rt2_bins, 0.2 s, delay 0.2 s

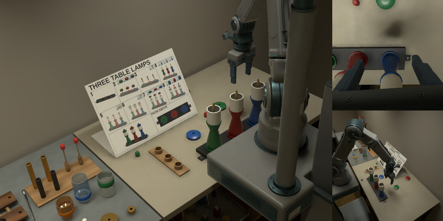R 429 -205 985, 1 1 -100, 8 -100 -1, 79. Base. Camera -613 908 1899, 67 -47 -57, -62 -78 -7

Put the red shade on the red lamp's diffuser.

0 160 132 115 128 125 157 72 128 128 128
